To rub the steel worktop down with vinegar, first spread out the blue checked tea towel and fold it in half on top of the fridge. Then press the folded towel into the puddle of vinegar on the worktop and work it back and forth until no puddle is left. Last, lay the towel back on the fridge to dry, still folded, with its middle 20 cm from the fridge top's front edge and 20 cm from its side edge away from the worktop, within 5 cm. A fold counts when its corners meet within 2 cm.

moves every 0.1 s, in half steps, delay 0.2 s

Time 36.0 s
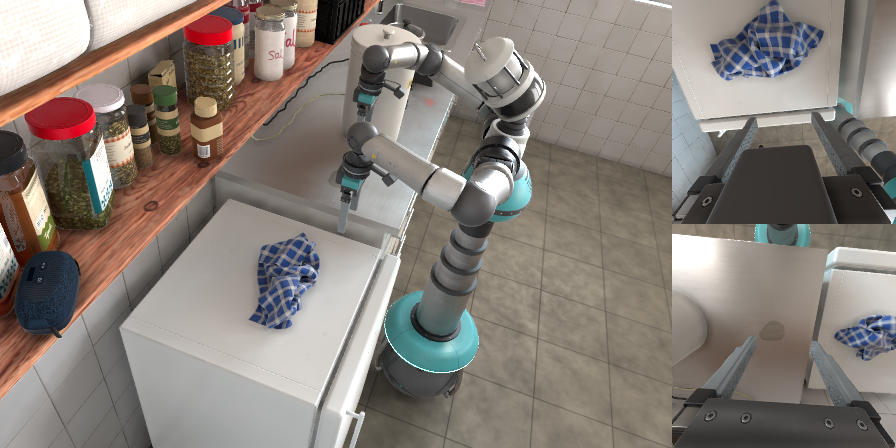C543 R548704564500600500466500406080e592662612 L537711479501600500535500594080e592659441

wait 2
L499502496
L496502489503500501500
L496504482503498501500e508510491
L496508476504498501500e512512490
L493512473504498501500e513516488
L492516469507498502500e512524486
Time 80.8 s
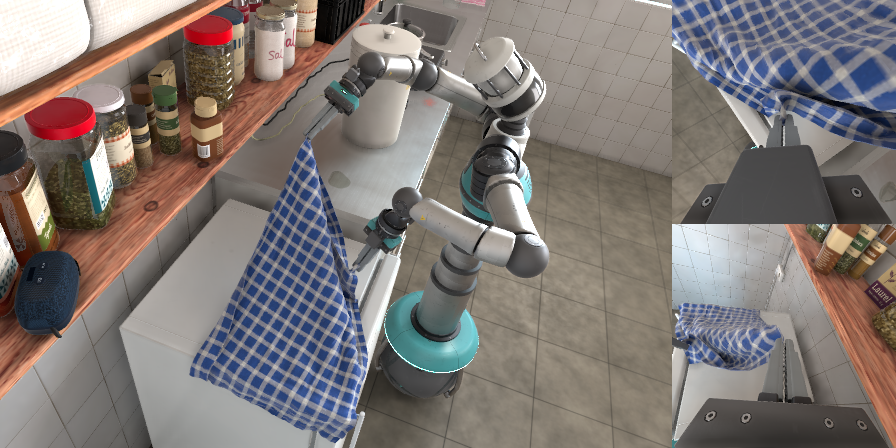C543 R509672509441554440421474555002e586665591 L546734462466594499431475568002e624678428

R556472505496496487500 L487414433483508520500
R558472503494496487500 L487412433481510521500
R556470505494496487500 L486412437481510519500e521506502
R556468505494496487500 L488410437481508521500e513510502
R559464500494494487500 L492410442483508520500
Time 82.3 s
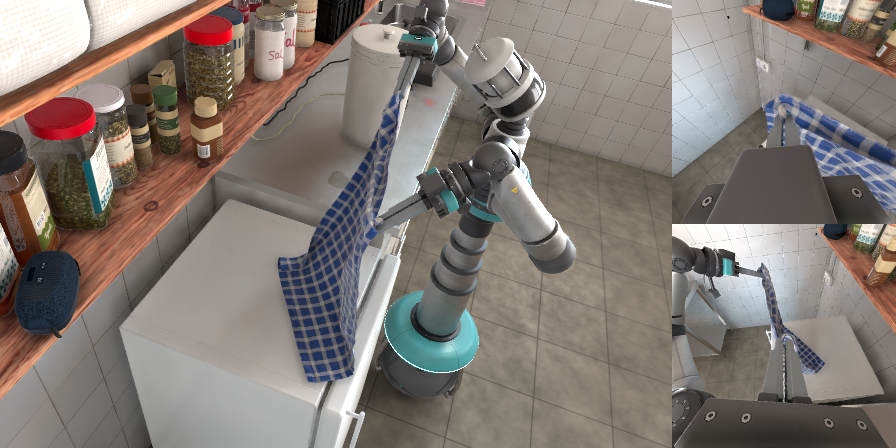C543 R559637506472558423412516545002e595647600 L542657418419553475462485591002e637675430

R548438487492496488500 L509392482481506521500
R544438486493496490500 L511392488482506523500
R539440485493496490500 L513394489482506523500
R536452487493498490500 L510408493483506520500
R530466490493498492500 L506428494485506518500
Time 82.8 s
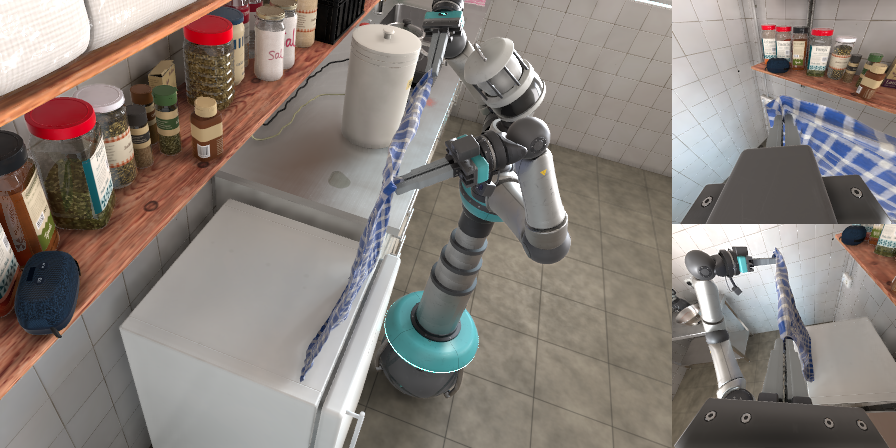C543 R572621503482555418413530539002e600639594 L545628412409532474470494595002e631669430

R518494496496500493500 L503468495488506510500
R506520500498502492500 L497506497490506503500
R493542504500504494500 L486536502492506496500
R482556508501506496500 L477552505493504492500
R463558516501506496500 L461556510493504492500e489528493
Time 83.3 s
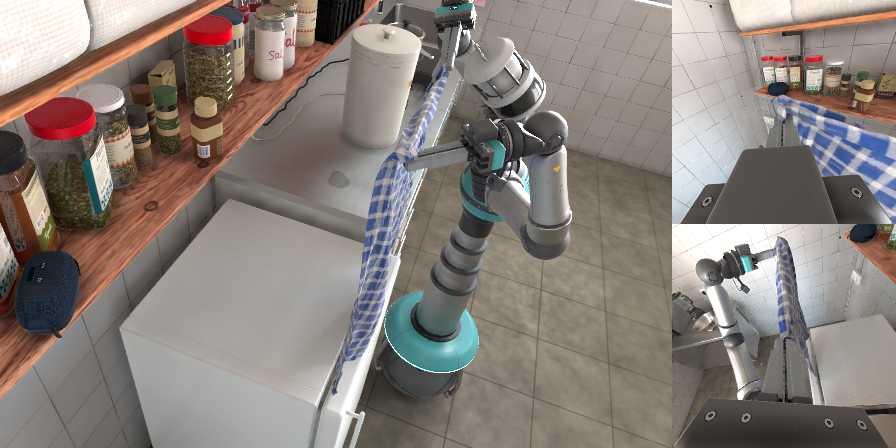C543 R577618501486552416416538538002e602637593 L545618411405521476476503597002e630667431

R444554522501506496500 L445554518496504493500e484522495
R425552528501508497500 L426552524496506493500e472514496
R412548532500508500500 L410548529496506493500
R407546536498508501500 L405546530496504495500
R405546537500510500500 L405546530494504496500
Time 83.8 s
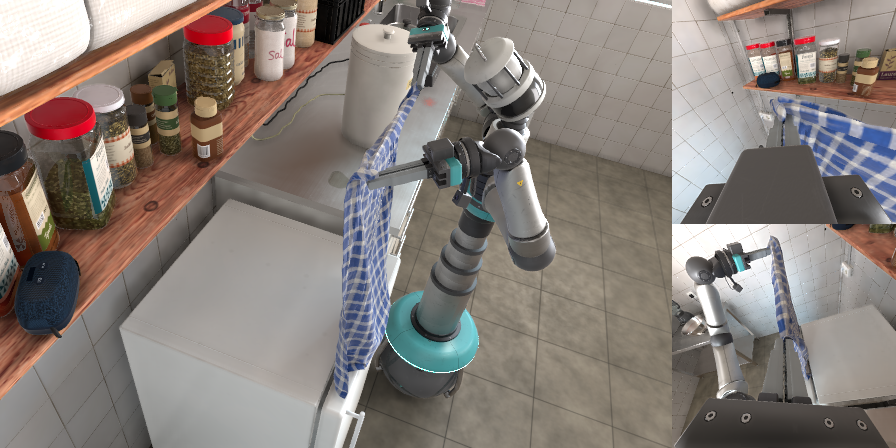C543 R563633506482553417419540544002e596646600 L531633416406526480481509598002e625674429

R408544536500510500500 L409544529494504496500
R414542532500508500500 L412544526497504497500
R423538529498508501500 L419538524497504497500
R433534526498508501500 L431532522495502497500
R444528522500506500500 L445526518
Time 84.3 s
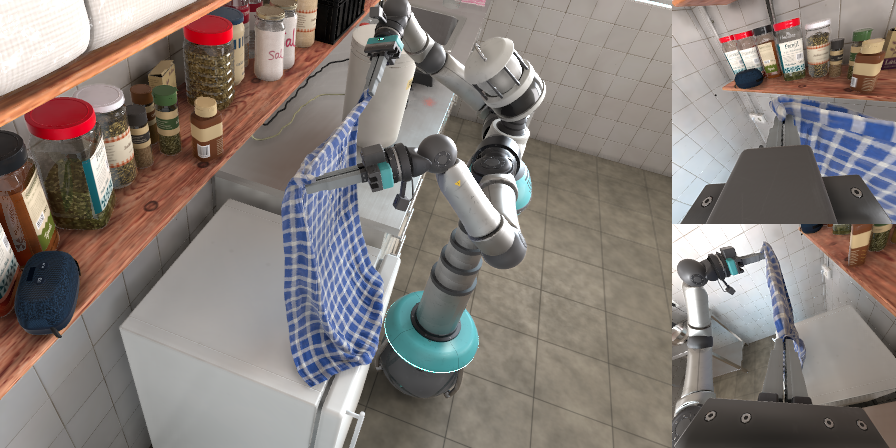C543 R539645516475552418423540549002e591656602 L506645424406529483486514598002e611675430

R454522519500506500500 L454522515497502499500
R459520515501506502500 L457522512497502499500
R463518514501506502500 L460520513
R468514512 L466516511498502501500
R474510510498504501500 L473512509
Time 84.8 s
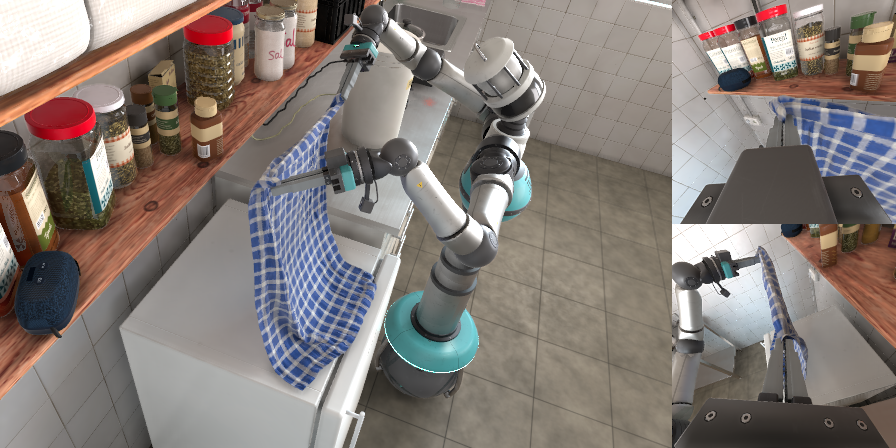C543 R524652521470551419425540553002e589660600 L492652429406531484488517598002e598679433

R487506506 L486506502
L496502501
hold
hold
hold
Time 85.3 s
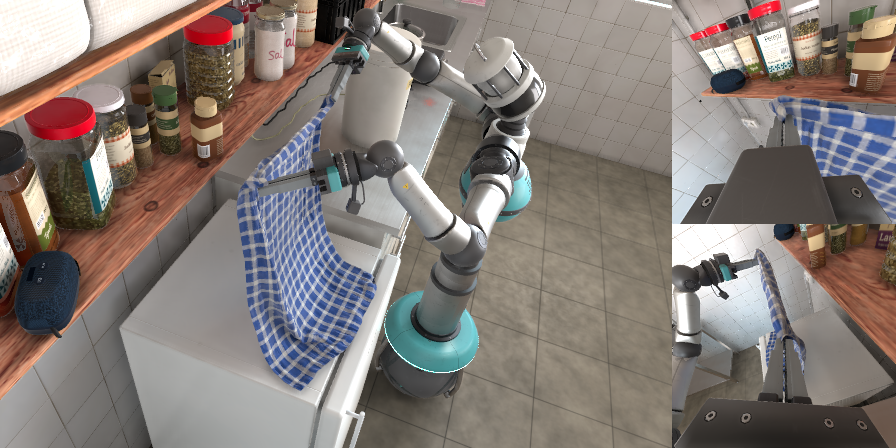C543 R520654523468550419426540554002e588662599 L487654431406530484489517598002e594681435

hold
hold
hold
hold
hold
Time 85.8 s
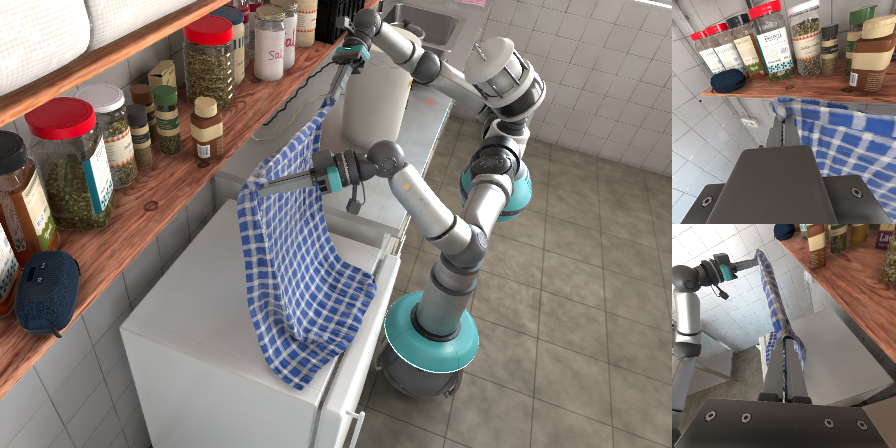C543 R520654522468550419426540554002e588662599 L487654431406530484489517598002e594681435

hold
hold
R497496499 L497496497
R496492493 L495492491
R493486485499502503500 L491488484499498503500
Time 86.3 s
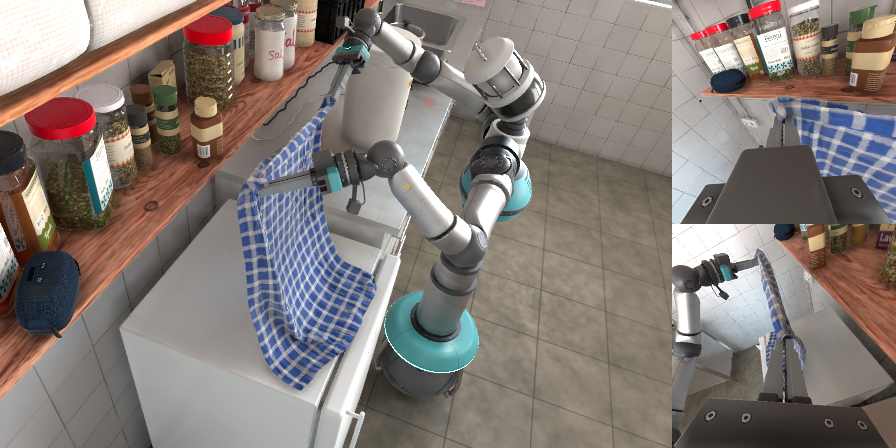C543 R520654522468550419426540554002e588662599 L487654431406530484489517598002e594681435

R490480482497504505500 L489482478
R487476479496506506500 L486476475499498503500
R484474478495506504500 L485474473499498504500
R484472476495506504500 L485476471499498504500
R486472475496506506500 L485474473499498504500
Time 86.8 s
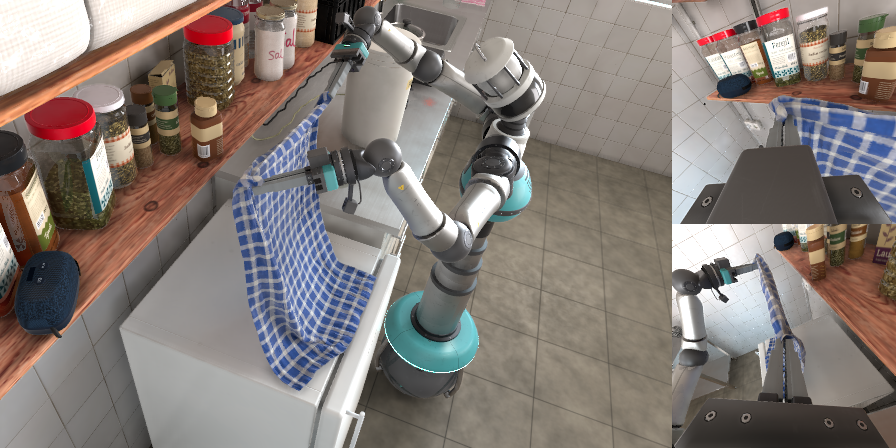C543 R517650518464547419426539555002e588659594 L484649426406528484488518598002e587683439

R489478480 L486478477499498504500
R491482486497504503500 L490484482
R495490491 L494492489
hold
hold
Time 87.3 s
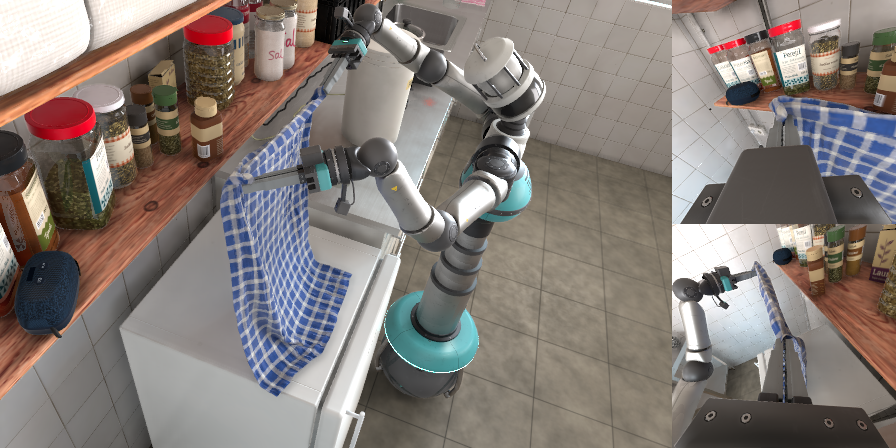C543 R514644512460543419427539557002e589655586 L481644420405525483487518598002e580681444

hold
hold
hold
hold
hold
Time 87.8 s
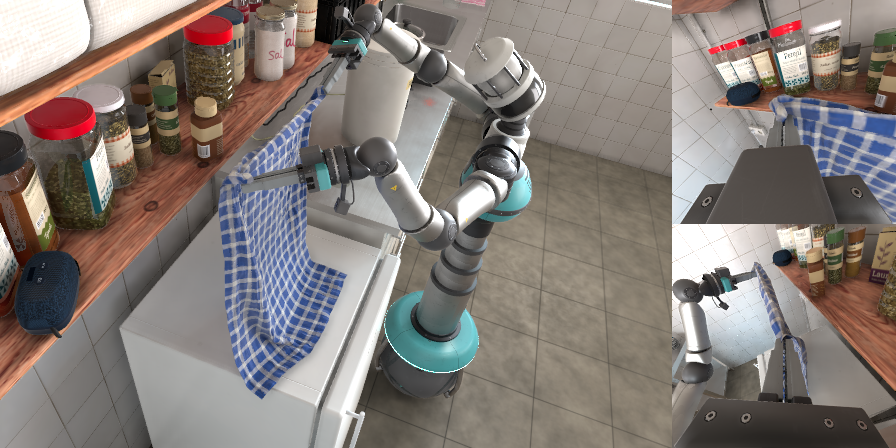C543 R514644512460543419427539557002e589655585 L481644420405525482487518598002e579681444

hold
hold
hold
hold
hold
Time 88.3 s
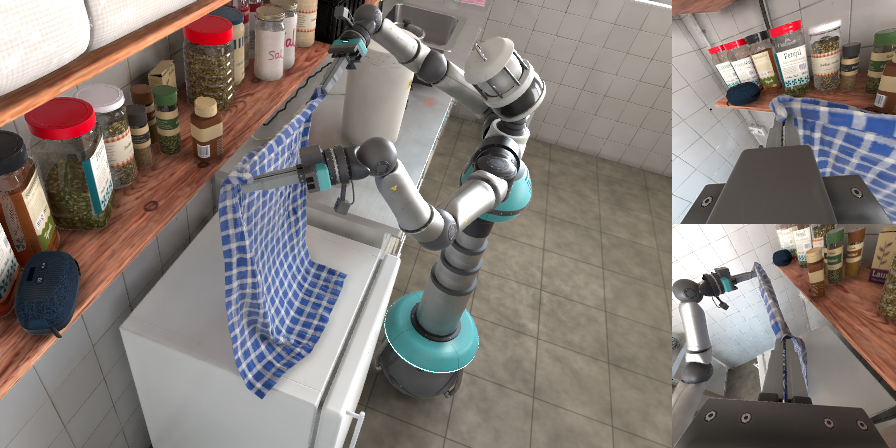C543 R514644512460543419427539557002e589655585 L481644420405525482487518598002e579681444

hold
hold
hold
hold
hold
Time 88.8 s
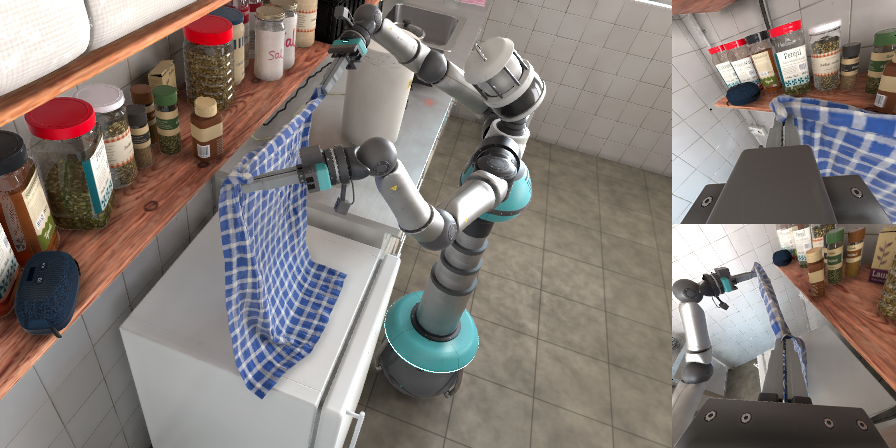C543 R514644512460543419427539557002e589655585 L481644420405525482487518598002e579681444

hold
hold
R509494501 L508498498
R519488500 L518496498
R535480499 L535492497
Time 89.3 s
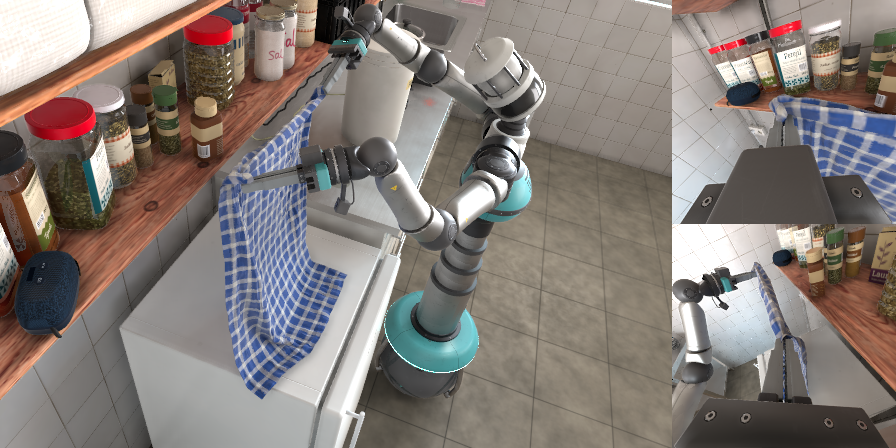C543 R514644512460543419427539557002e589655585 L481644420405525482487518598002e579681444

R548474499 L549490495
R558468498502498499500 L559488494499500498500
R565466498 L563488493
R565466498 L563488493
R559470500500498500500 L559492494501500497500
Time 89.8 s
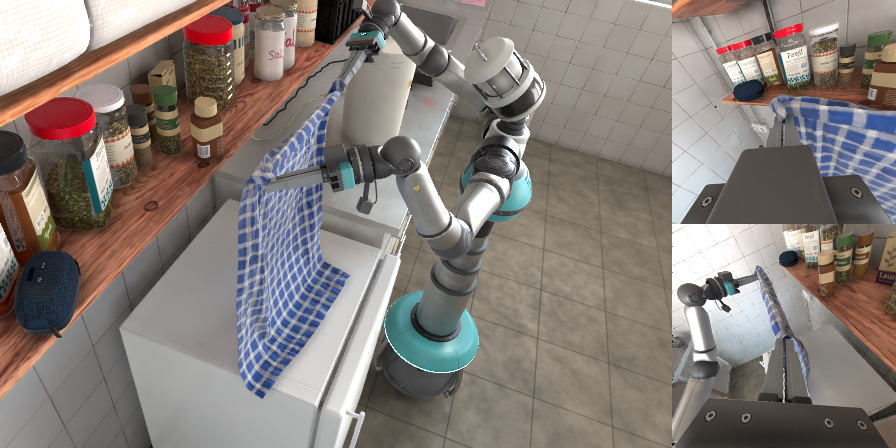C543 R526637511460543419427539557002e591653593 L493641419405526482486518597002e587681439

R540484502 L541502497
R519502507 L518516503499500496500
R493524511 L492532507499500496500
R473540515 L472542511
R461548517 L460548513501500497500
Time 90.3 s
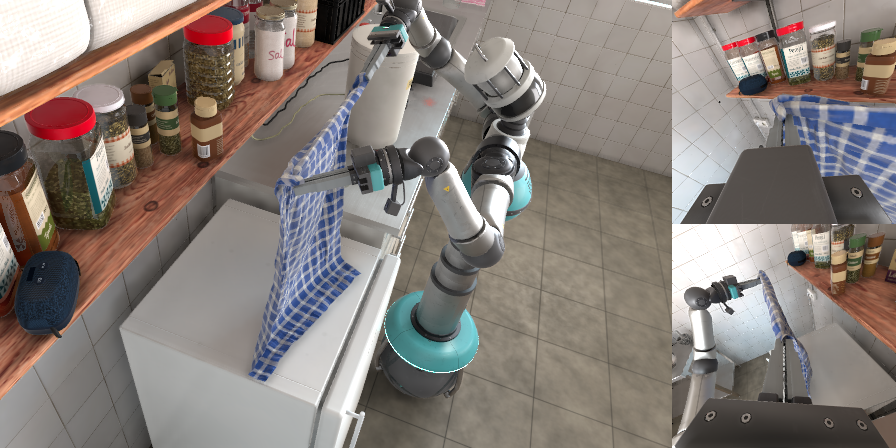C543 R536633511461543419427538556002e593650600 L503642419406528482487518597002e601678432

R459550517 L458552513501500496500
R459550517500502500500 L458552513
R460548519 L460550513
R465542515 L466542511499500498500
R473534513 L473534509
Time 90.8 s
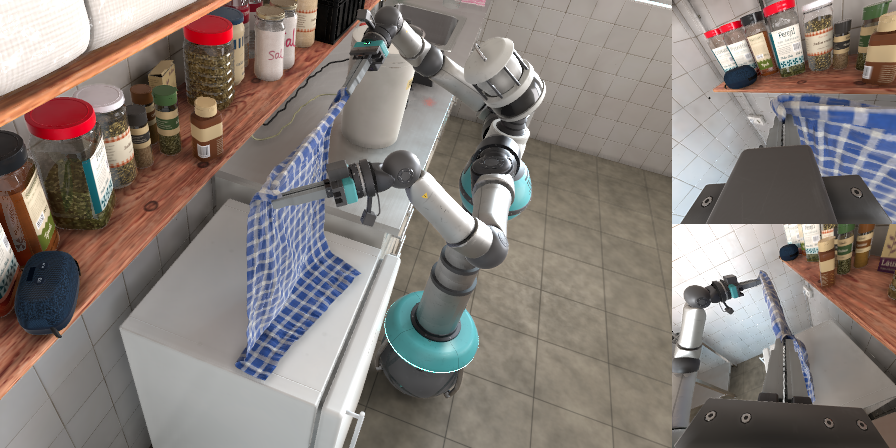C543 R526646515460543419427539556002e590658603 L493655423406530483488518598002e603678432

R483520507 L484520503499498498500
L496508499499498498500
hold
hold
R501500502
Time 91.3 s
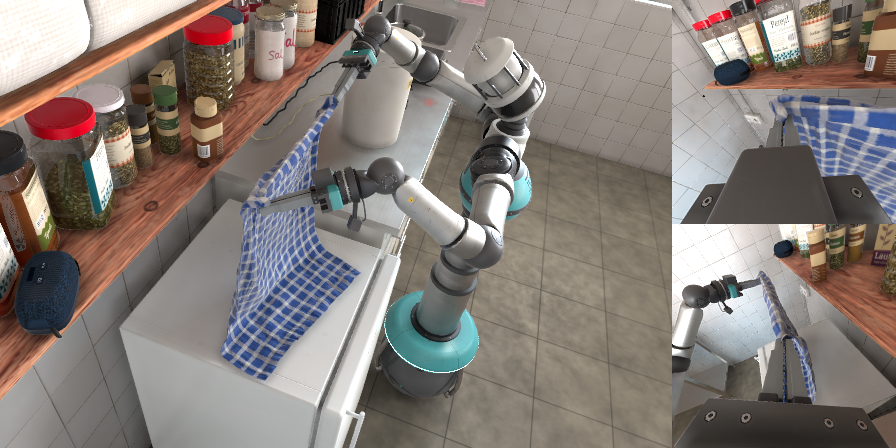C543 R522652517460543419427539556002e589663603 L489661425407531482488519598002e601679432

hold
L499500498
hold
hold
hold
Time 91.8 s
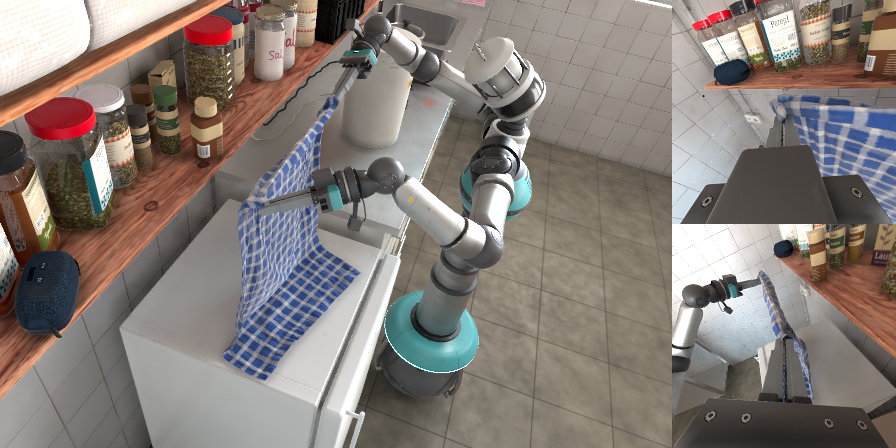C543 R522652517460543419427539556002e589663603 L489660425407531482488519598002e601679432

hold
hold
hold
hold
hold
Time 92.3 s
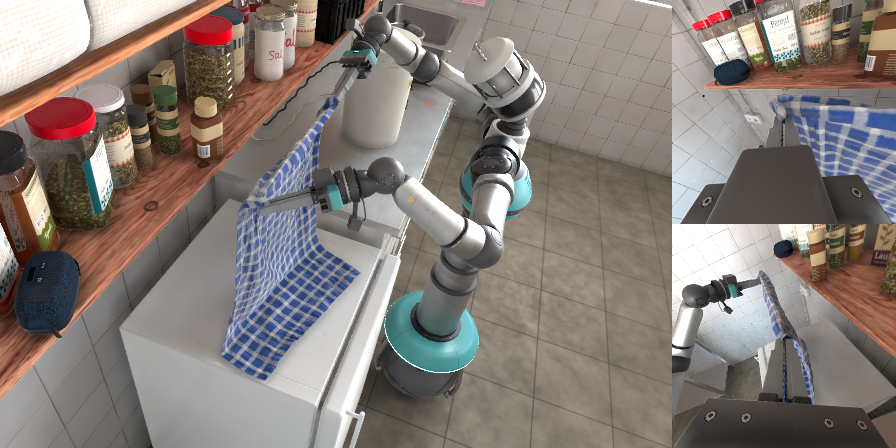C543 R522652517460543419427539556002e589663603 L488660425407531482488519598002e601679432

hold
hold
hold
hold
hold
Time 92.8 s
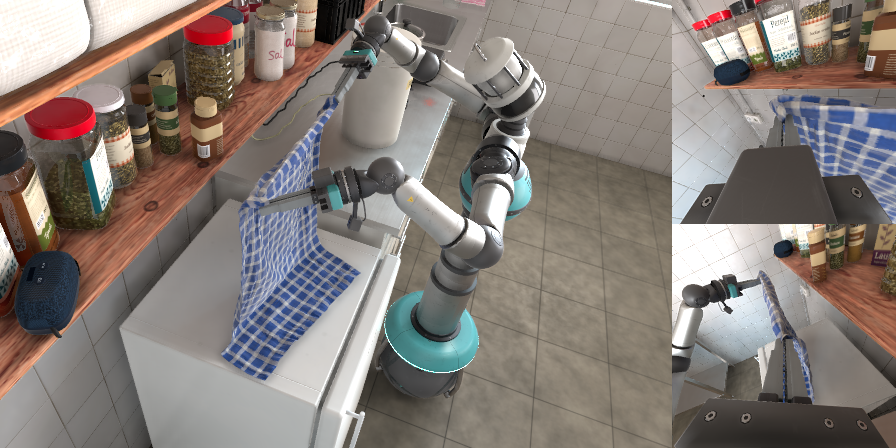C543 R522652517460543419427539556002e589663603 L488660425407531482488519598002e601679432

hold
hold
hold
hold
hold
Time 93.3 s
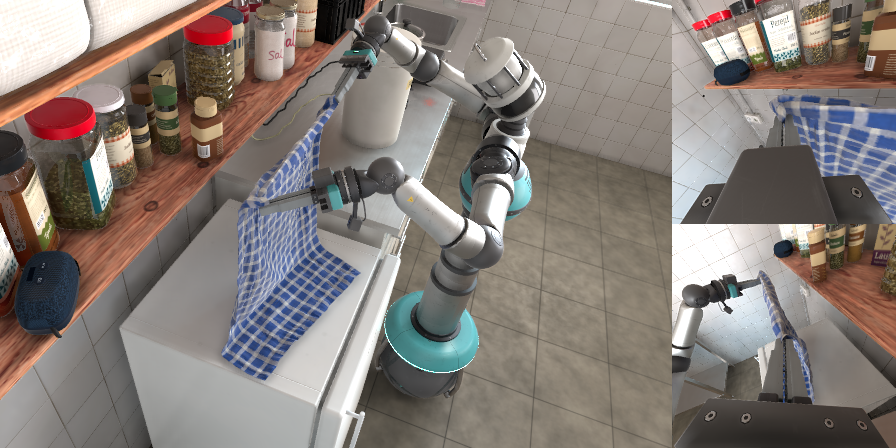C543 R522652517460543419427539556002e589663603 L488660425407531482488519598002e601679432

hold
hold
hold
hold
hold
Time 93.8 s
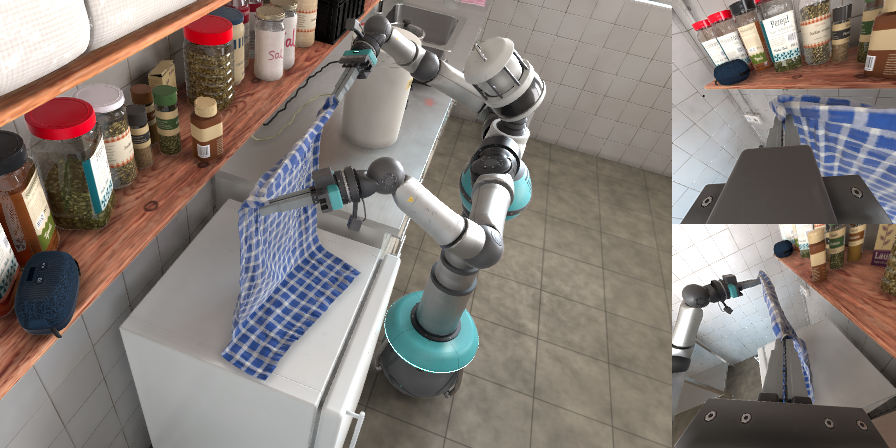C543 R522652517460543419427539556002e589663603 L488660425407531482488519598002e601679432

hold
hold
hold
R492508502499502498500 L489510499497500499500
R483518505499504498500 L476520504492502496500
